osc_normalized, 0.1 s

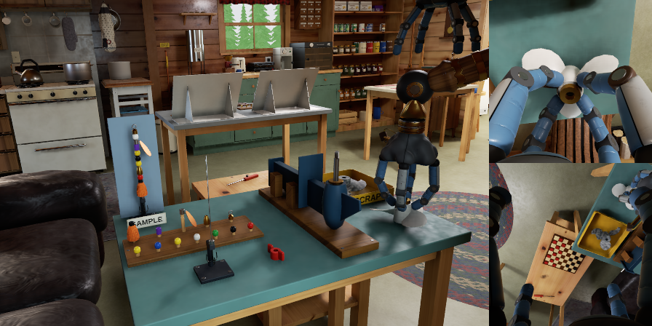R 718 52 423, 0 0 -100, 0 100 0, 195, tips 0 -110 179, 109 0 179, 0 109 179, -109 0 179. L 504 200 56, 0 0 -100, 84 -54 0, 32, tips 0 26 178, 27 0 178, 0 -26 178, -25 0 179. Camera -388 605 439, 96 0 -29, -2 -100 -3

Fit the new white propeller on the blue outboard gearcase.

[0.000, 0.000, 0.000, 0.000, 0.000, 0.000, -1.00, 0.000, 0.000, 0.000, 0.000, 0.000, 0.000, 0.000, 0.000, 0.000, 0.000, 0.000, 0.000, 0.002, 0.002, 0.071, 0.000, 0.000, 0.000, 0.82, 0.000, -0.007, -0.007, -0.008, 0.000, -0.007, 0.000, 0.014, -0.008, 0.014, 0.000, -0.007]
